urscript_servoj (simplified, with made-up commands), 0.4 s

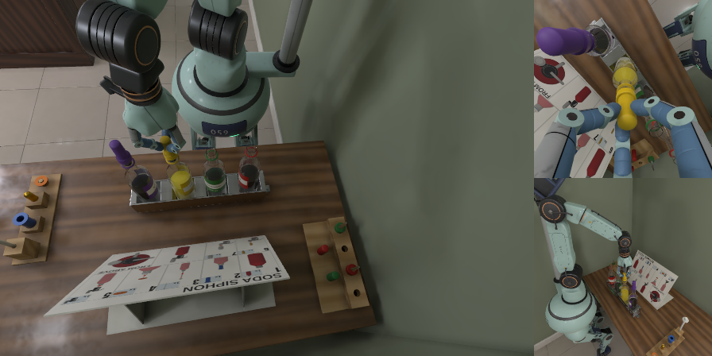R joints 26 -10 128 4 54 -143, 271 -130 301, 0 0 -100, -42 91 0, 12, tips 0 -10 145, 16 9 145, -12 7 144. Torso joints 263. Base. Camera 613 -6 811, -43 15 -89, 12 99 10
servoj([0.4498, -0.1738, 2.2324, 0.0757, 0.9480, -2.4942])
rq_move(233)
set_thumb([0.000, -0.010, 0.145])
set_index([0.016, 0.009, 0.145])
set_middle([-0.012, 0.007, 0.144])
set_torso([0.263])
set_base([0.000, 0.000, 0.0000])

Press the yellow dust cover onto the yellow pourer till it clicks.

servoj([0.4534, -0.1827, 2.2267, 0.0778, 0.9636, -2.4973])
rq_move(226)
set_thumb([0.000, 0.013, 0.131])
set_index([-0.015, -0.009, 0.123])
set_middle([0.015, -0.008, 0.124])
